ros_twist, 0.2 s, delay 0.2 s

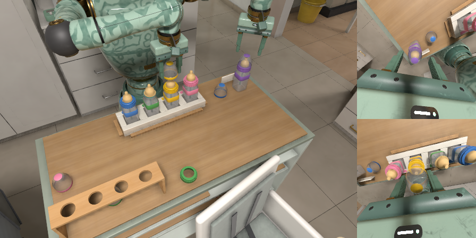R 444 -29 202, 0 0 -100, 0 -100 0, 54. L 486 269 223, 0 -1 -100, -70 -71 0, 66. Base. Camera 1050 -308 725, -58 30 -76, 46 89 0

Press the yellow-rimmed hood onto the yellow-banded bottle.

right_twist: {linear: {x: -0.003, y: 0.004, z: -0.023}, angular: {x: -0.03, y: -0.19, z: 0.00}}
right_gripper: {position: 0.048}
left_twist: {linear: {x: 0.000, y: 0.000, z: 0.000}, angular: {x: 0.00, y: 0.00, z: 0.00}}
left_gripper: {position: 0.066}
cmd_vel: {linear: {x: 0.000, y: 0.000}, angular: {z: 0.00}}
